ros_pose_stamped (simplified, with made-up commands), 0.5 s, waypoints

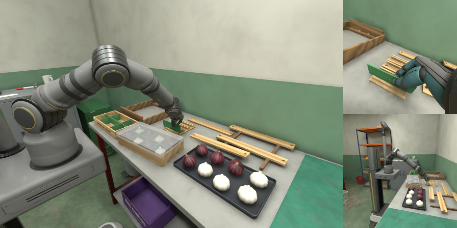R 576 -22 816, -2 49 -87, 100 0 -2, 0, tips 13 33 104, 18 44 106, 3 45 105. Base. Camera 43 -596 1204, 62 69 -38, 73 -68 -4
pose: {position: {x: 0.5758, y: -0.0224, z: 0.8164}, orientation: {x: -0.686, y: -0.681, z: -0.172, w: 0.188}}
gripper: {position: 0.0000}
thumb: {thumb_x: 0.0128, thumb_y: 0.0331, thumb_z: 0.1043}
index: {index_x: 0.0185, index_y: 0.0435, index_z: 0.1057}
middle: {middle_x: 0.0033, middle_y: 0.0448, middle_z: 0.1047}
base: {forward: 0.0000, left: 0.0000, turn_left: 0.000}

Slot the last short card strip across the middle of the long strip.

pose: {position: {x: 0.5517, y: 0.0243, z: 0.8895}, orientation: {x: -0.601, y: -0.755, z: -0.156, w: 0.209}}
thumb: {thumb_x: 0.0137, thumb_y: 0.0462, thumb_z: 0.0992}
index: {index_x: 0.0170, index_y: 0.0336, index_z: 0.1017}
middle: {middle_x: 0.0036, middle_y: 0.0411, middle_z: 0.1030}
